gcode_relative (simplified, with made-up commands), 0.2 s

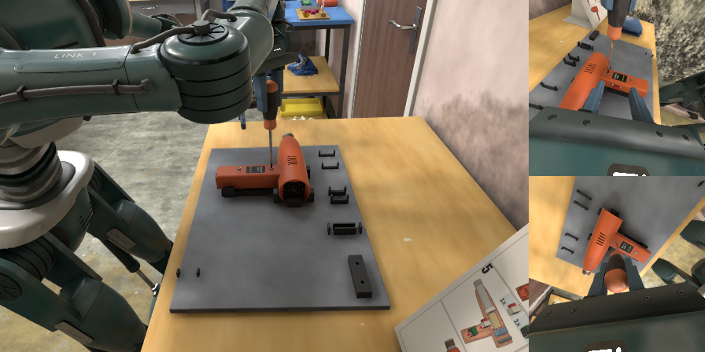R 423 71 221, 0 0 -100, -75 -66 0, 28. L 388 169 132, 11 -89 -45, -99 -11 -1, 44. Base. Camera 419 -579 497, -2 82 -57, 100 -1 -4

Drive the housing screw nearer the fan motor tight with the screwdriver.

T1 G91 G1 X0.4 Y-0.1 Z0.0 A-0.1 B-0.4 C-21.0 S18.2
